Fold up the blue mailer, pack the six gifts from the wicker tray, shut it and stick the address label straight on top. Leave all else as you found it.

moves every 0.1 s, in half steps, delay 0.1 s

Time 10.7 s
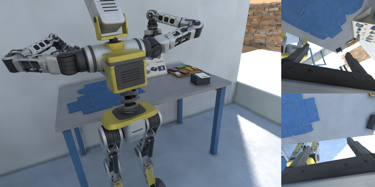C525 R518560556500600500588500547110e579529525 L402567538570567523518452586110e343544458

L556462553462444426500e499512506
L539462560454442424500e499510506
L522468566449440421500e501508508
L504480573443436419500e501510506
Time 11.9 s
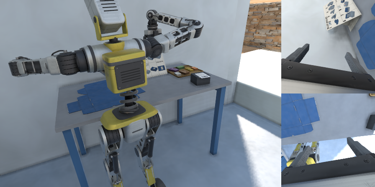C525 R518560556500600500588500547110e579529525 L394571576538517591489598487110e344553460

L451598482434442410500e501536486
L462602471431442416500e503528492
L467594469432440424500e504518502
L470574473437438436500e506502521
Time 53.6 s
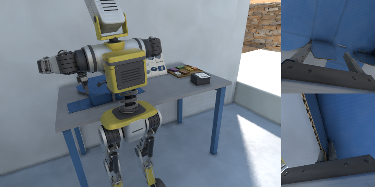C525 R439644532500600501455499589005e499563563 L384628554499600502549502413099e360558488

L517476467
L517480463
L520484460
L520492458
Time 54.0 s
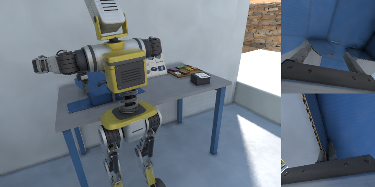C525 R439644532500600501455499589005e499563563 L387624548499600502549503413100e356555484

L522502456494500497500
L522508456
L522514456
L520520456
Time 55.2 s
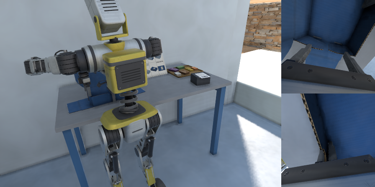C525 R439644532500600502455498589005e499563563 L395625532500600502550502413089e351556476

L503526490496500500500
hold
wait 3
R502512502
R502502504500500500505 L498524502
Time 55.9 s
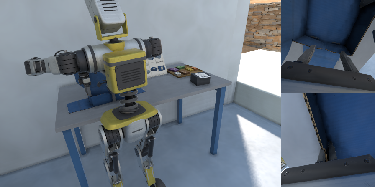C525 R439644532500600500455500589005e499563563 L395626531501600500549500413076e351556476

R502496504 L498524504
R500486504502500500516
R498462500
R498438502
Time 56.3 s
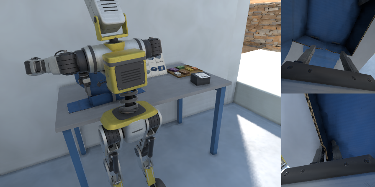C525 R439641533500600501454499589024e500561564 L395626531500600500549500413076e351556477

R498416502
R504404504498504498500e509444509
R519406516498516498500e529440511
R535422531498532500500
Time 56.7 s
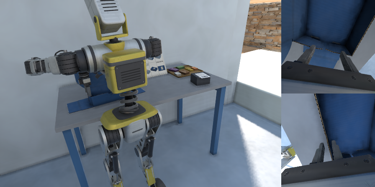C525 R441620534500600501459500591024e503550566 L395626531500600500549500413076e351556477

R560452547500552500500
R577478561500566500500
R584494568498572498500
R582500567498572498497
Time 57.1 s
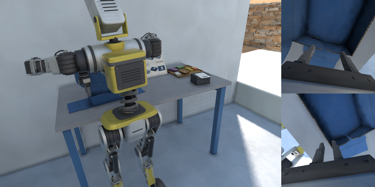C525 R456612545500600500503500600024e524546566 L395626531500600500549500413076e351556477

R580506569500570500507e598494478
R578512571500568500494
R576522575500564498500
R572532576500558498494
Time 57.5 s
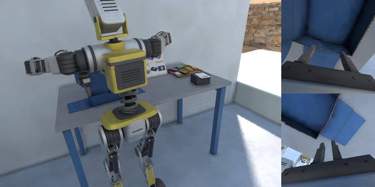C525 R474614560500600500552500585015e544546560 L395626531500600500549500413076e351556477

R570538576500556500500
R568540576500554500494
R566542576500554498500
R560540569500550498500
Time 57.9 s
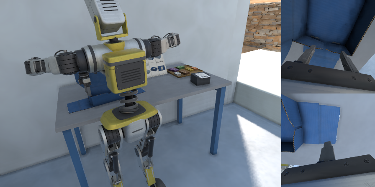C525 R489623576500600499582500557000e554549554 L395626531500600500549500413076e351556477

R538524543500530500500
R513508517500510500500
R498502504
hold
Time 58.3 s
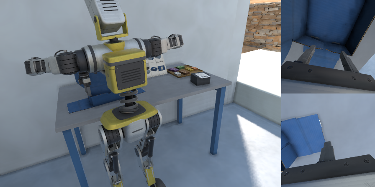C525 R494626582500600499589500545000e556550553 L395626531500600500549500413076e351556477

R498502502500500500500
hold
R498518502
R496548502e489506507
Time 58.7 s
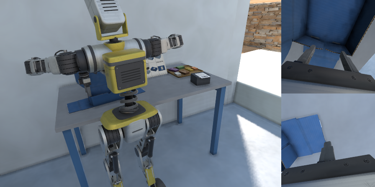C525 R494627582500600500589500545000e556550553 L395626531500600500549500413076e351556477

R496570502500500500500
R498572504
R498562502
R498546502
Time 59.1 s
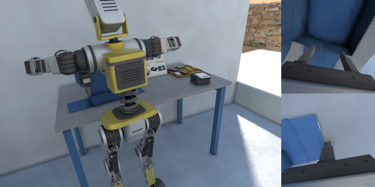C525 R493641582500600500589500545000e552554555 L395626531500600500549500413076e351556477

R492528499
R484514495
R483504492
R486502495
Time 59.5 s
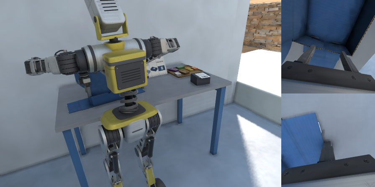C525 R492644581501600500589499545000e550556556 L395626531500600500549500413076e351556477

R488494495495500508500
R486478495488498523500
R483464492483498533500
R479456492481500536500
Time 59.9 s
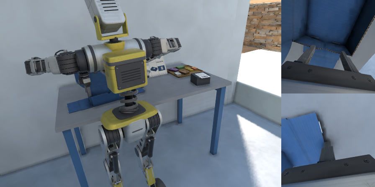C525 R491640581488599494589513545000e555555553 L396626532500600500549500413076e351556477

R475456490481500536500
R469456487483500537500
R463460485483498535500
R459464482481498534500
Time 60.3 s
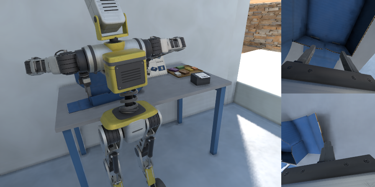C525 R486631578464592482582540541000e560554549 L396626532500600500549500413076e351556477

R454490480481500534500
R450530478483500533500
R450566476488500525500e473532516
R459572482e471532516
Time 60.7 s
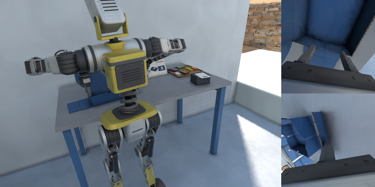C525 R476637573444578472570562535000e558558550 L396626532500600500549500413075e351556477

R473546490
R479514490
R479490490498500500514
R481478490498500500507
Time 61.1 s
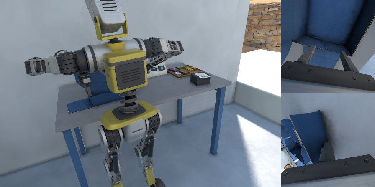C525 R473638572444578472570562535012e556561552 L396626531500600500549500413076e351556477

R485472493498498502524
R483474492
R477476488500500500525
R469480485500500500500
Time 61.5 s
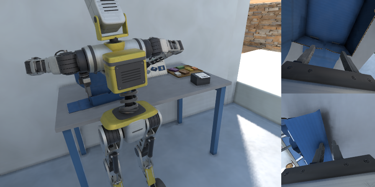C525 R471633570444578472570563535046e556559552 L396626532501600499549499413075e351556477

R463482483500498500512
R456484478
R454484478
R458480478
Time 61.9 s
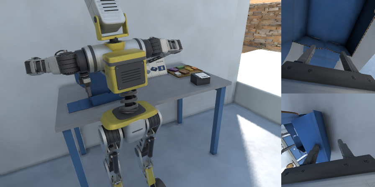C525 R461628566443578472569563535058e553558554 L396626532500600500549500413075e351556477

R462478481498500498494e483490513
R462480481e481486514
R461486483500500500492
R457490482
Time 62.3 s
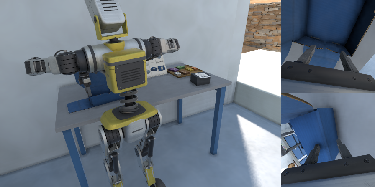C525 R454624562444578472569563535046e549557557 L396626532500600500549500413076e351556477

R469500487505502494495
R490512497516504483500
R504522504524508476500
R504528504528508474500
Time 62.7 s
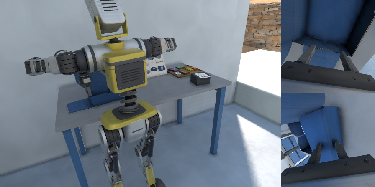C525 R451626560451585482576552539041e545554559 L396626532500600500549500413076e351556477

R500532502530508475496
R498538502530508475500
R498540502530506475497
R500546502530504475500
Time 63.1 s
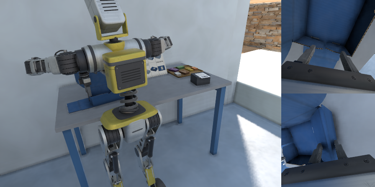C525 R451632560466594505585528544034e536553563 L396626532501600500549500413076e351556477

R500546502532504477500
R500542502532504477500e435516512
R502534502528502480500e443518507
R505524506521502488500e470514503
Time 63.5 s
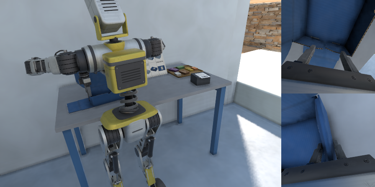C525 R451640560482594527589504545034e523557565 L396626532501600500549500413076e351556477

R509516507510500495488
R511508509
R513506511502500496483 L494524499
R509506509
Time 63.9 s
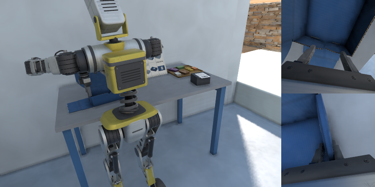C525 R453640561482593532589501545016e523558565 L396626532501600500550500413076e351556477

R502506504500500496492
R502504504500500496493
R496502502498498500495
R496502502498498500495
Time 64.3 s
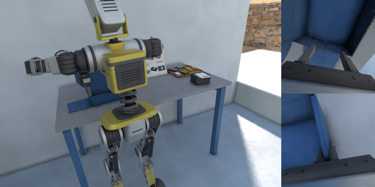C525 R453640561484593532589500545009e523558565 L396626532500600500549500413076e351556477

hold
hold
R496506502498498500509
R496510502
R496516502
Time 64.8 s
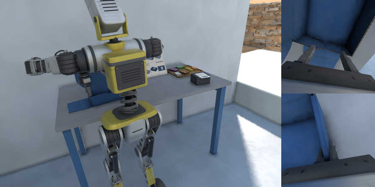C525 R453641561484593532589500545010e523558565 L396626532500600500549500413076e351556477

R496522502
R496526500
R498528500
R498532500
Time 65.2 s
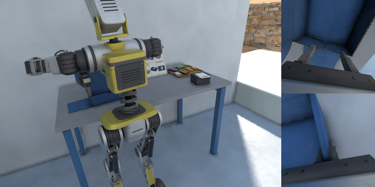C525 R453642562484593532589500545010e523559565 L396626532500600500550500413076e351556477

R498536500
hold
hold
hold
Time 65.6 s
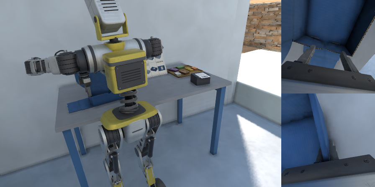C525 R453642561485594531589499545010e523559565 L396626532501600500550500413076e351556477

hold
R498526502502498502504 L486486495500490502500
R498520504 L475454488500476502500
R498518504 L455450482502454500500
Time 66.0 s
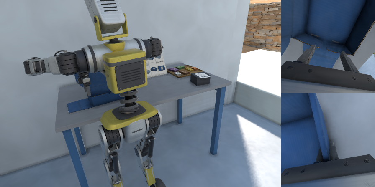C525 R453642561485594531589499545010e523559565 L392620530500600500560500420076e349554474

L438472473500434500503
L429490468498424500500
L427498468498422500484e479492440
L429504468500422500500e481490438
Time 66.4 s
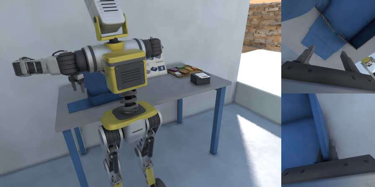C525 R453642561485594531589500545009e523559565 L379617523500600500591500458078e344552461

L429510468500424500460
L431520468500424500472
L430530470500424500463
L432536472498426500500
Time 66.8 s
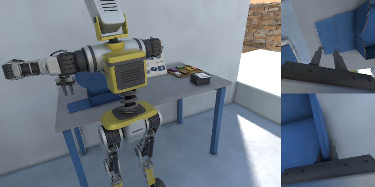C525 R453642561485594531589500545009e523559565 L364621516500600501599500514004e342552449

L440536475498432500500
L463524485500458500500
hold
hold
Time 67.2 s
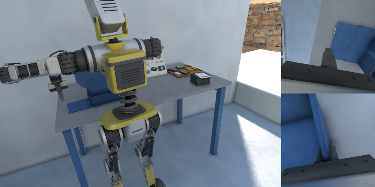C525 R453642561485594531589500545009e523559565 L355626512500600500589500546000e341554444

L500502502
hold
hold
L502504502
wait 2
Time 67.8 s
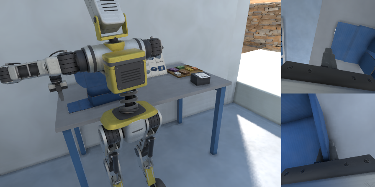C525 R453642561485594531589500545009e523559565 L356626512500600500589500545000e341554444

hold
L500532502
L500562500
L498574498e505520516
L498568500
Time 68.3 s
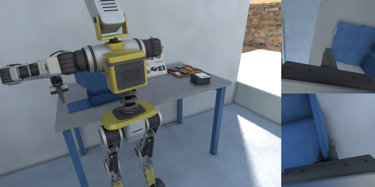C525 R453642561485594531589500545009e523559565 L356636512500600500589500545000e342557446

L498554500
L502536502
L509518507
L517508512
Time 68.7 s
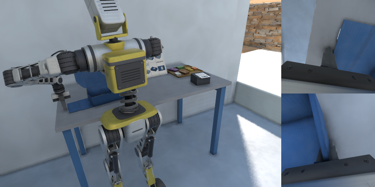C525 R453642561485594531589500545009e523559565 L356644512500600500589500545000e343560448

L517502510
L509500507500500498500
L510486505505500484500
L511472507513500471500
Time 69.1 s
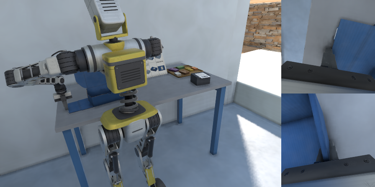C525 R453642561485594531589500545009e523559565 L358643513503600501589497545000e343560447

L515460509517500465500
L519456512519500466500
L525454514519502466500
L531456517517502463500
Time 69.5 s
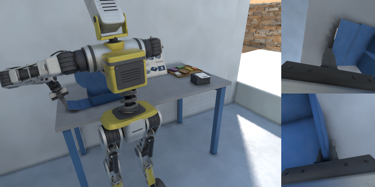C525 R453642561485594531589500545009e523559565 L360634514527595514585470543000e342558439

L536462519517500463500
L542474522517500465500
L546510526517500467500
L548546526515500469500
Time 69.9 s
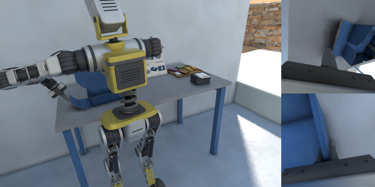C525 R453642561485594531589500545009e523559565 L367629518547585523576448538000e342560437

L538564521510500481500e508536525
L536560519e508530529
R496518502 L531538515e504518522
L521500512500500500514
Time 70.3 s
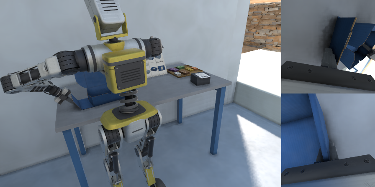C525 R453642562485594531589499545009e523559565 L374640521556578528570437535000e344566441

L519478510500500500507
L515472509500502498524
L513474507
L519476510500500500534
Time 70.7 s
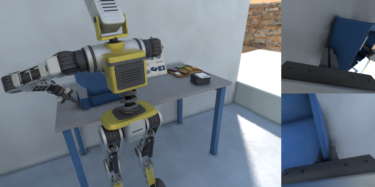C525 R453642562485594531589499545009e523559565 L377636522556578528569437535023e343564441

L525478514
L531480517500500500512
L538482519
L544484524
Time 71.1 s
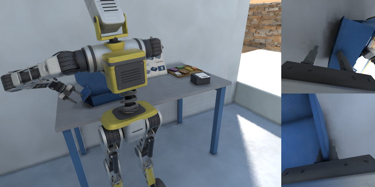C525 R453642562485594531589499545009e523559565 L383630526556578529569437535058e343563443

L544482522498502500500
L538480519498502500494
L536480519
L536484519498500502493
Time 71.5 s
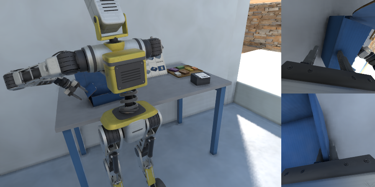C525 R453642562485594531589499545009e523559565 L391626529557577528569437535052e343563448

L538488521e502492528
L536494521500500502495
L517504512499498514500
L498516502496494528500
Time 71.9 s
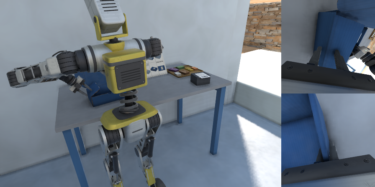C525 R453642562485594531589499545009e523559565 L398624533555579528570439535039e344561453

L494526497497492536500
L496532500497492540496
L500536500497492540500
L500540502499492540500
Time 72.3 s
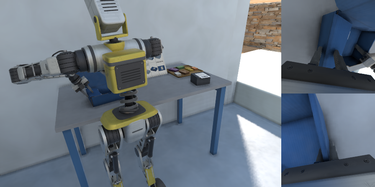C525 R453642562485594531589499545009e523559565 L398629533527592529583462541036e345559459

L498544502499494540500
L498542500499496540497
L498542500499496540507
L496538500501498538500
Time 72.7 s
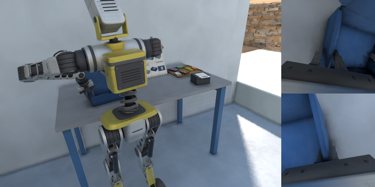C525 R453642562485594531589499545009e523559565 L398636533502595530588484544033e349563470

L492530499504498528500
L490520497503500516489e511508515
L488510495501500508500e502498504
L485508493500500504484
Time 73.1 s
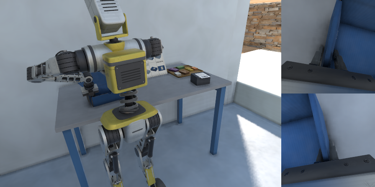C525 R453642561484594531589500545009e523559565 L398640533485593533589498545026e352565474

hold
L494508499496500502493
L496506500496500502494
L500504500498500500495
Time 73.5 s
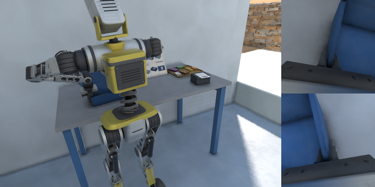C525 R453642561485594531589500545009e523559565 L396640532483593533589500545009e351564473

hold
hold
hold
L500508502498500500509
L500512502
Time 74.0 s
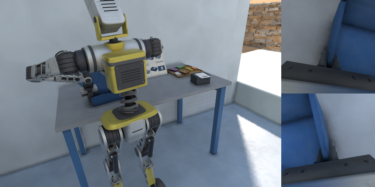C525 R453642561484594531589500545009e523559565 L396640532483593532589500546009e351564474

L500516500
L500522500498502498500
L500526500
L498528500
